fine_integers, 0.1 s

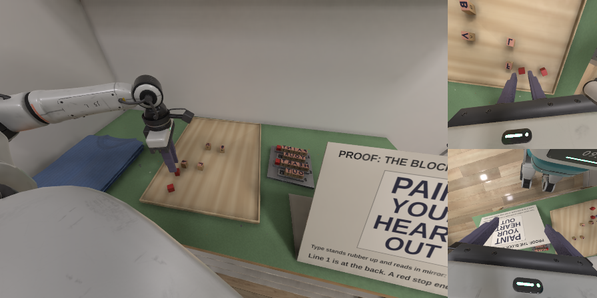R 343 -146 378, 0 0 -100, 0 100 0, 128. L 338 392 63, 1 1 -100, -77 -64 -2, 31. Base. Head 34 43. Camera 139 46 464, 61 41 -68, 56 -83 0
34281,-14597,37751,4,-31415,0,12800,33780,39208,6252,-28318,13286,-114,3072,0,0,0,5907,7426

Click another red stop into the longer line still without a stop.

34276,-14602,37755,4,-31418,-2,12800,33829,39209,5860,-28343,13304,-107,3072,0,-3,-5,5879,7420
